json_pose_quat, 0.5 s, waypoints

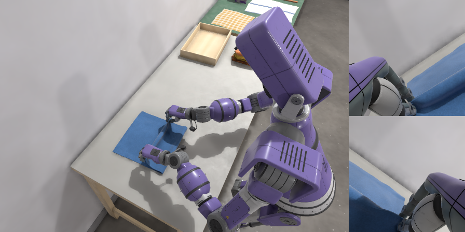R 547 -117 53, 44 0 -90, 90 0 44, 0, tips 15 36 125, 21 51 126, 3 51 126, -12 47 121. L 548 127 53, 44 0 -90, -90 1 -44, 0, tips 15 -36 125, 22 -52 126, 4 -51 127, -12 -47 122. Base. Camera 167 597 1091, 27 -56 -78, -90 -43 0
{"right": {"position": [0.547, -0.117, 0.053], "rotation": [0.162, 0.690, 0.687, 0.160], "gripper": 0.000, "thumb": [0.015, 0.036, 0.125], "index": [0.021, 0.051, 0.126], "middle": [0.003, 0.051, 0.126], "ring": [-0.012, 0.047, 0.121]}, "left": {"position": [0.548, 0.127, 0.053], "rotation": [0.159, -0.686, 0.692, -0.161], "gripper": 0.000, "thumb": [0.015, -0.036, 0.125], "index": [0.022, -0.052, 0.126], "middle": [0.004, -0.051, 0.127], "ring": [-0.012, -0.047, 0.122]}, "base": [0.000, 0.000, 0.000]}

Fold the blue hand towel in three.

{"right": {"position": [0.565, -0.117, 0.045], "rotation": [0.218, 0.674, 0.671, 0.217], "thumb": [0.022, 0.080, 0.098], "index": [0.018, 0.022, 0.110], "middle": [0.006, 0.036, 0.117], "ring": [-0.012, 0.048, 0.121]}, "left": {"position": [0.567, 0.127, 0.044], "rotation": [0.214, -0.671, 0.677, -0.214], "thumb": [0.022, -0.082, 0.098], "index": [0.018, -0.024, 0.111], "middle": [0.005, -0.034, 0.117], "ring": [-0.012, -0.048, 0.122]}}
